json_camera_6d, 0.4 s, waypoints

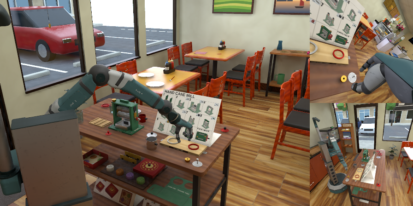R 158 196 1501, 2 94 35, 96 -12 25, 26, tips 15 18 124, 15 75 125, 6 43 74. Base. Camera 878, -2 -93 -36
{"arm": {"position": [0.158, 0.196, 1.501], "rotation": [-0.278, -0.333, 0.901, 0.960, -0.116, 0.253], "gripper": 0.026, "thumb": [0.015, 0.018, 0.124], "index": [0.015, 0.075, 0.125], "middle": [0.006, 0.043, 0.074]}, "base": [0.000, 0.000, 0.000]}

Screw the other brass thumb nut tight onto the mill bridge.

{"arm": {"position": [0.178, 0.277, 1.544], "rotation": [-0.277, -0.335, 0.900, 0.960, -0.122, 0.250], "gripper": 0.026, "thumb": [0.015, 0.018, 0.124], "index": [0.015, 0.075, 0.125], "middle": [0.006, 0.044, 0.074]}, "base": [0.000, 0.000, 0.000]}
